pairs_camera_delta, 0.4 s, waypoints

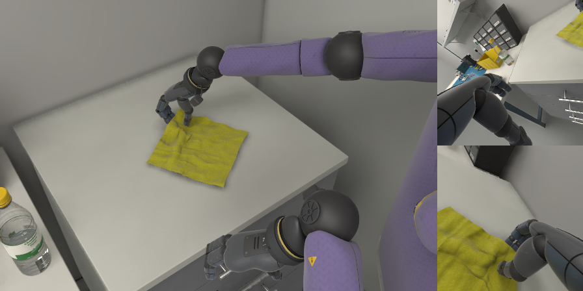R -103 -67 1065, 4 73 68, -92 -24 31, 29, tips 17 18 106, 26 62 106, 7 62 106. L 39 196 661, -1 71 70, 99 8 -7, 83, tips 17 11 104, 26 -92 107, 7 -92 107. Camera 725, 1 -72 -70

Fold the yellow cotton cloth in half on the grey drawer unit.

R: position x=-5 y=-28 z=-25 rotation rx=+2.2 ry=-3.7 rz=+3.9 thumb thumb_x=+0 thumb_y=+0 thumb_z=+0 index index_x=+0 index_y=+0 index_z=+0 middle middle_x=+0 middle_y=+0 middle_z=+0 | L: position x=+0 y=+0 z=+0
